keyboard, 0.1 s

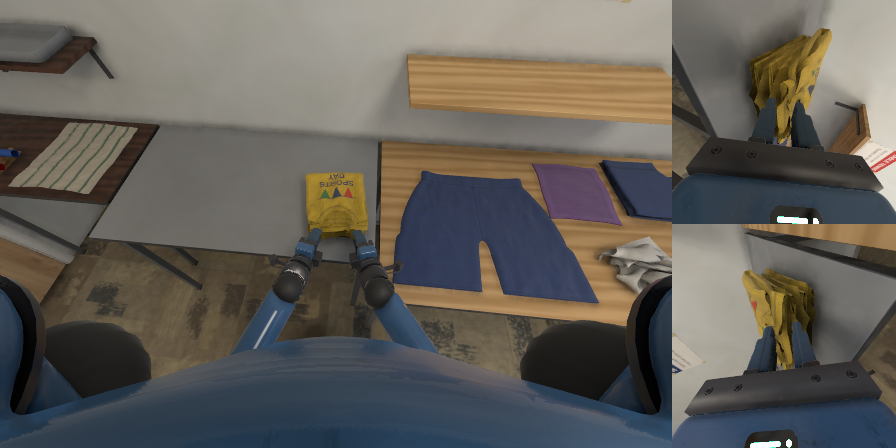R 70 737 374, -18 40 90, 8 91 -40, 25. L -63 736 381, 26 40 88, 12 -92 38, 25. Base. Head 0 60. Camera 821, 0 87 50, 100 0 0

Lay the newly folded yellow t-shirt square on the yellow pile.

R> r3 s3 k1 L> a1 r3 s2 k1
